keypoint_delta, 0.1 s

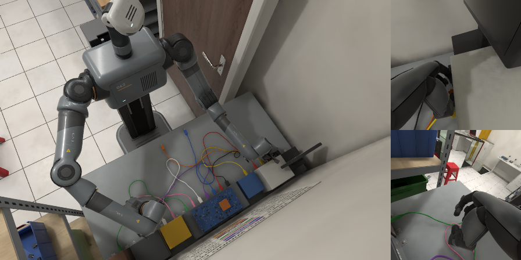R -190 1214 54, -8 97 -24, -83 6 55, 10, tips 17 28 107, 26 65 109, 6 44 75, -13 40 66. L 483 1302 340, 5 93 -37, -69 -23 -68, 0, tips 12 -36 107, 25 -57 109, 6 -45 64, -14 -43 56. Base. Camera 1342, 7 93 36, 100 -7 0

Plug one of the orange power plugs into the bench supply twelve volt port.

R501502497500499501500499501t500500500i500500500m500500500r500501500 L501500497499500499499500498t500499499i500502499m500500500r500500500 B500500499
